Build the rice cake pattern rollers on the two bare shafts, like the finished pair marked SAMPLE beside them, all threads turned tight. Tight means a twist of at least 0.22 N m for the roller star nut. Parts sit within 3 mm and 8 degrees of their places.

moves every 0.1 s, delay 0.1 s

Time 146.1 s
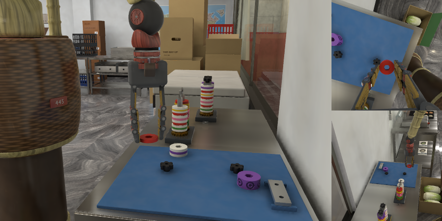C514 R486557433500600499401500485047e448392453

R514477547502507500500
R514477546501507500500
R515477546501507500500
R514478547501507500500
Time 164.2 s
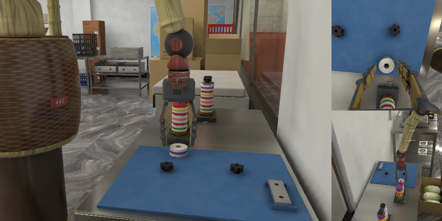C514 R506575462500600500400500505068e467408472

R499505500
hold
hold
R498498500500500500460
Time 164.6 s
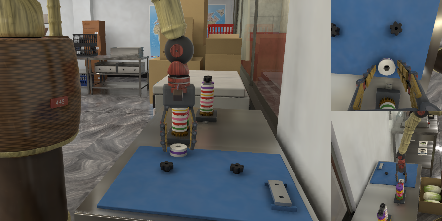C514 R506578463500600500400500505068e468410472

R498498500500500500460
R499498500500500500460
hold
R499498500500500500460
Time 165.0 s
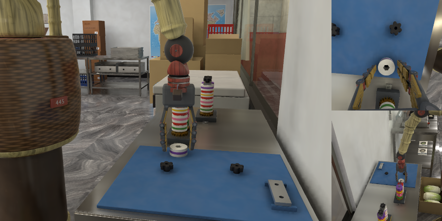C514 R506578463500600500400500505064e468410472

R498498500500500500460
R498498499500500500460
R498498499500500500490
R499498500500500500490
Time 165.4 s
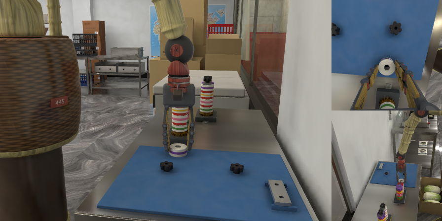C514 R506578463500600500400500505053e468410472

R499498500500500500490
hold
R498492500
R498484501
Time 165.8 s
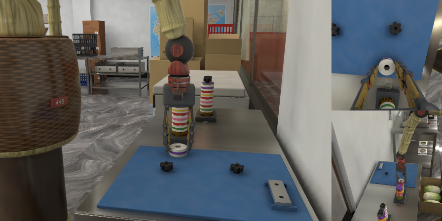C514 R506578463499600500400499505052e468410472

R499471504
R499460508500501500500
R500454514500502500500
R500453519500503500500
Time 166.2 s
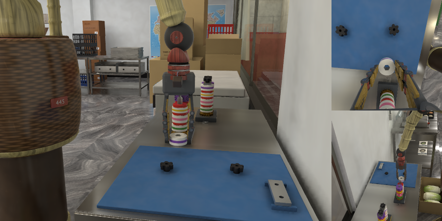C514 R506564465500600500400500506052e461397476

R500453522501504500500
R500453523501504501500
R501455525501504501500
R501459529500504501500
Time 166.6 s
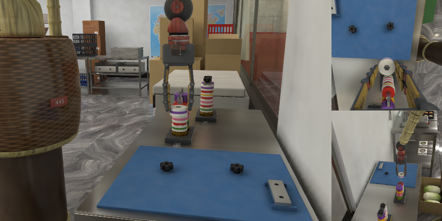C514 R507547474500600500401501510052e455386481

R501468537500503500500
R502478543501503500500
R501490540501503501500
R502497533501503500500
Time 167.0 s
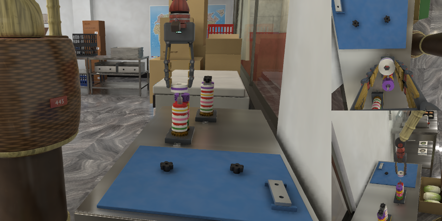C514 R508533489500600499401500516052e448377491

R501500521
R500499511
hold
hold
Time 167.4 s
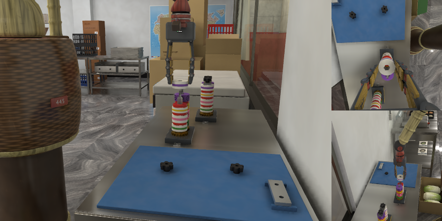C514 R509533499500600500402500518052e448377496

R498498500
hold
hold
hold
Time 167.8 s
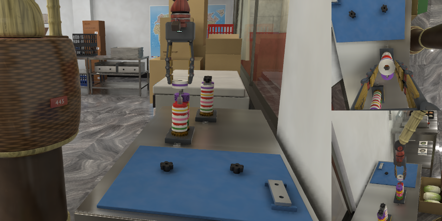C514 R509533500500600500402500518052e448377496

R499502500500501500500
R499507500
R498514500
R498518500
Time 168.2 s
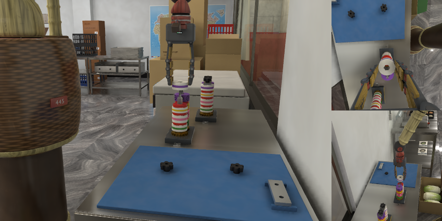C514 R509536500500600500402500519052e451380496

R499516500
R498511500
R498510500
R498511500
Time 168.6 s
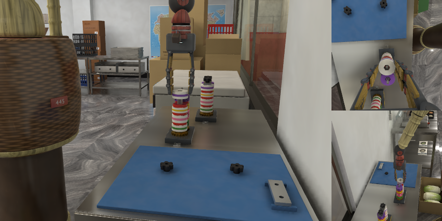C514 R509543500500600500402500519052e454383497

R499510500
R499506500
R499502500
hold
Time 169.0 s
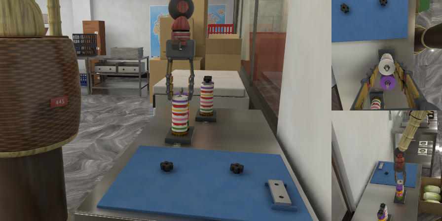C514 R509547500500600500402500519052e456386497

hold
R498498500
hold
hold
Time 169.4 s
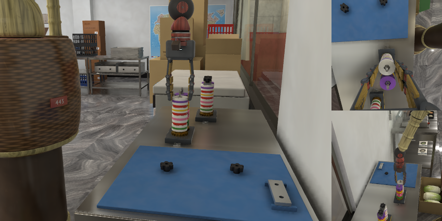C514 R509547500500600500402500519052e456387497

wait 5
R498498500500500500513
hold
hold
hold
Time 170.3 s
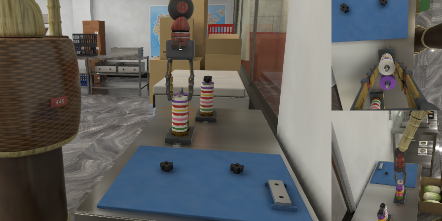C514 R509547500500600500402500519053e456386497

R499498499
hold
R499497499
R499491500
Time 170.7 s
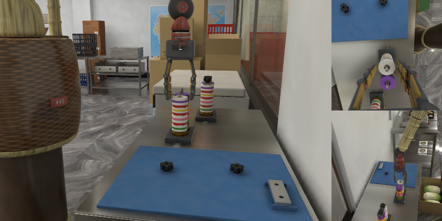C514 R509547500500600500402500519065e456386497

R499482498
R502470492
R507466482500500500480
R515480467
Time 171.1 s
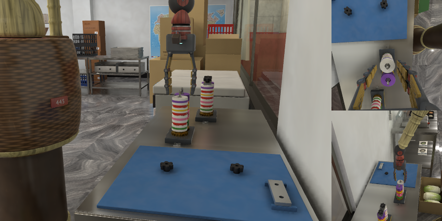C514 R510538498500600500402500519065e451380494

R521499455
R524509450
R524512451
R522513453
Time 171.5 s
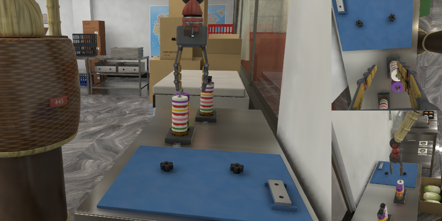C514 R518538481499600501402499519065e456383486

R521513454
R520514454
R521514453
R522515452
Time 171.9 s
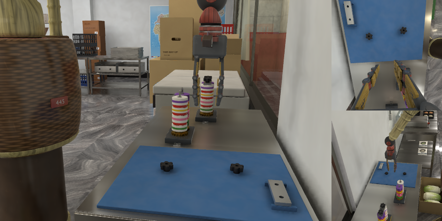C514 R529545458499600501402499519045e465395471

R523515453
R523515453
R522514453499499499500
R521514453
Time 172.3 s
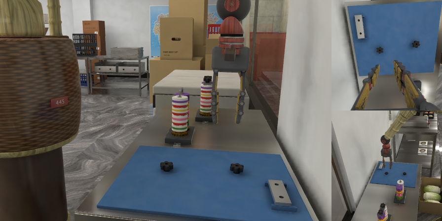C514 R539552440499600501402499519045e469405463

R522514454
R522515454
R522515454
R521516455
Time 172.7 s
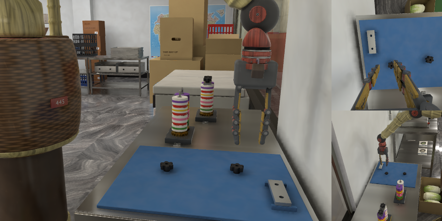C514 R548559420499600501402499518045e474421452

R519518459
R514521468
R509521479
R504517490
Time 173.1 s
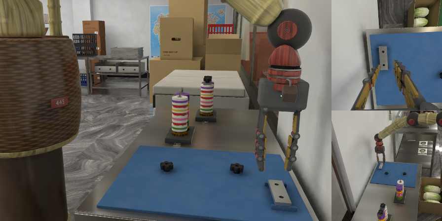C514 R557569401499600501402498518045e478445442

R501510497
R499504500
hold
hold
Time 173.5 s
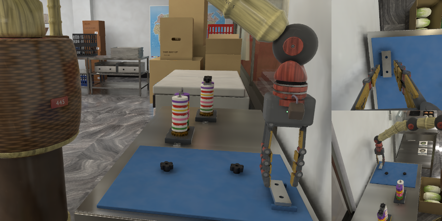C514 R559573399499600500402499518045e478449441

hold
R498504500
R498510500
R498511500
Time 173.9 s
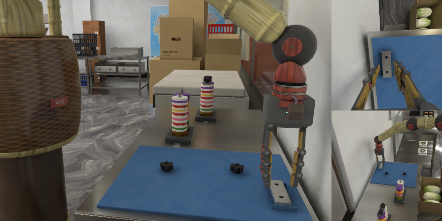C514 R559574399500600500402500518045e478450441

R498508500500500499500
hold
R497499501
hold
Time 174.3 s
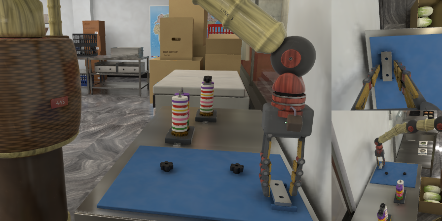C514 R559579399500600500402500518045e478453441

R498498500500500500460
R498498500500500500460
R498498500500500500460
hold
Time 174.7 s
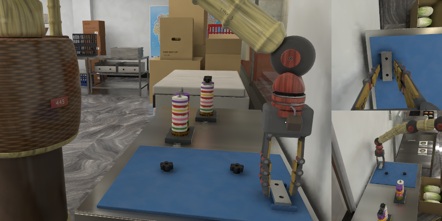C514 R559579399500600500402500518044e478454441

R497498500500500500460
R497498500500500500465
hold
hold
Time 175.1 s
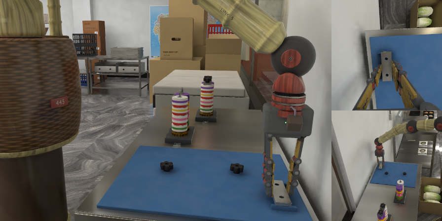C514 R559579399500600500402500518032e478454441

hold
hold
R498497501
R498491501
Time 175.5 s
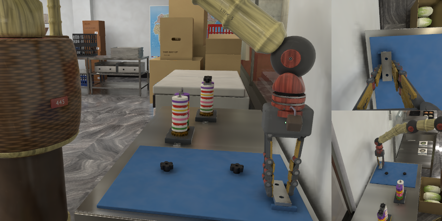C514 R558579399500600500402500518031e478454441

R497482503
R493471511
R487464523
R482467535
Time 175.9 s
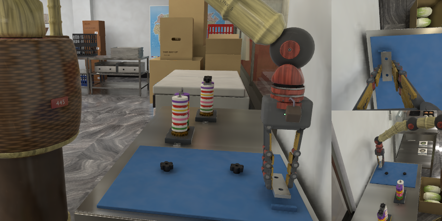C514 R558573401500600500402500518031e478445442

R479474543
R477479545
R478478544
R478478545
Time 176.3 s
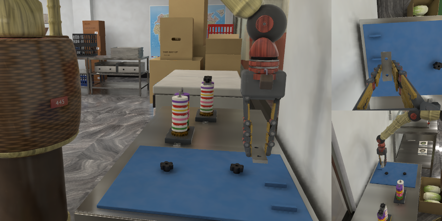C514 R550562418501600499402501518031e475423451

R477479545
R477478545
R478478545
R478478545
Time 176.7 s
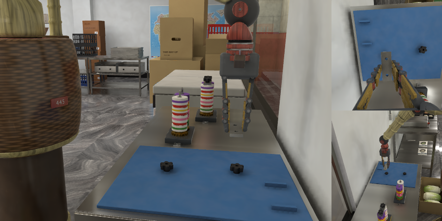C514 R541553438501600499402501518031e470407462

R478479545
R478478545
R478478545
R477479545
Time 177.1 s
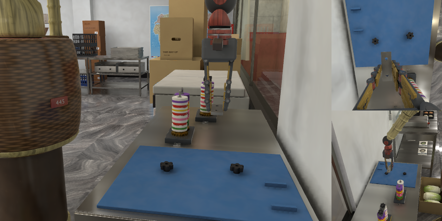C514 R532544458500600499402501518031e464394474

R477480546
R478483547
R477488547
R477493548
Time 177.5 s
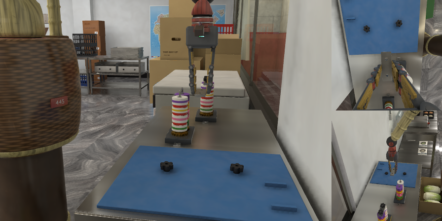C514 R523537479500600499402501518031e456384485

R478496548
R479499543
R482501536
R488500525
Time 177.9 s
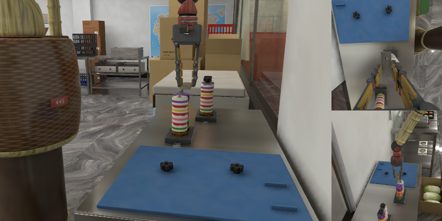C514 R514535499500600499402500518031e452380496

R493499514
R497498505
R498498501
hold
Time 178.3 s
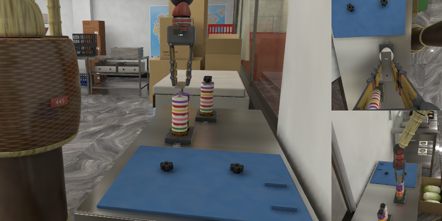C514 R510536507500600500402500518031e450380500

hold
R498502500
R498507500
R499512500
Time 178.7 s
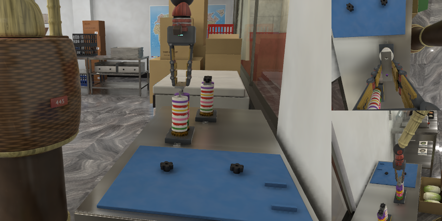C514 R510537507500600500402500518031e451380500

R500513499500501499500
R499512499
R498508500
hold
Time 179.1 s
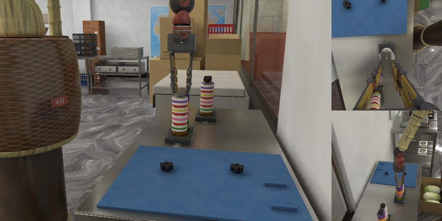C514 R511542507500600500402500519031e454384500

R498505500
hold
hold
R497502500
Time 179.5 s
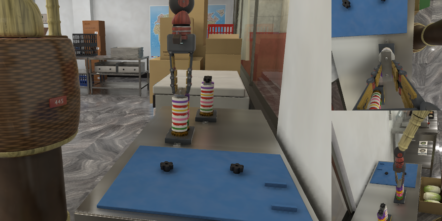C514 R510543507500600501402500519031e454384500

R497499500499499500500
R497498500
R497497500
hold
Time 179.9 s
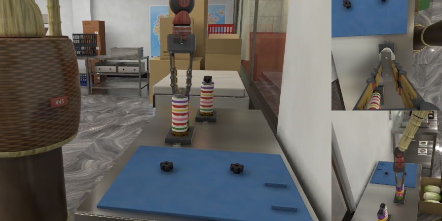C514 R511543507500600500402500518031e454384500

hold
R498497499
hold
hold
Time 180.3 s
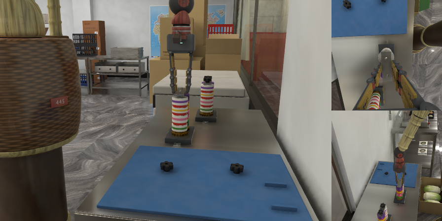C514 R510542507500600500402500518031e454384500

hold
R499498500
R499499500
R498501500
R498501500
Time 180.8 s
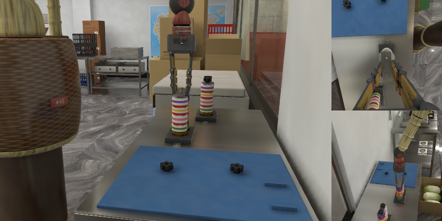C514 R510543507500600500402500518031e454384500

R498501500
hold
R498499499
hold
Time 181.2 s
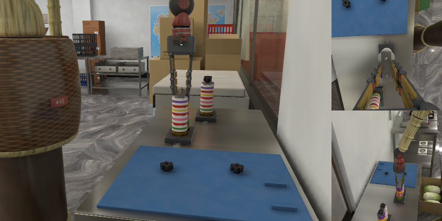C514 R510544507500600500402500518031e454385501

hold
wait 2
R499499500500500500512
hold
hold
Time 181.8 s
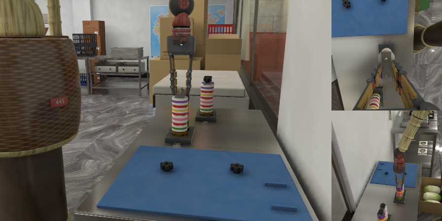C514 R510544507500600499402500518031e455385501

hold
R498498499501500500500
hold
R498497500
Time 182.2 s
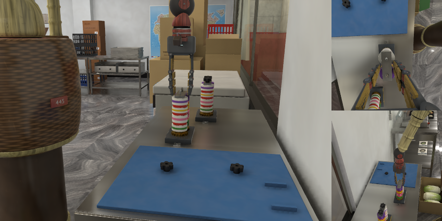C514 R510544507500600500402500518043e455385501

R498491500
R499484498
R504478489500497500500
R508476477500493500503
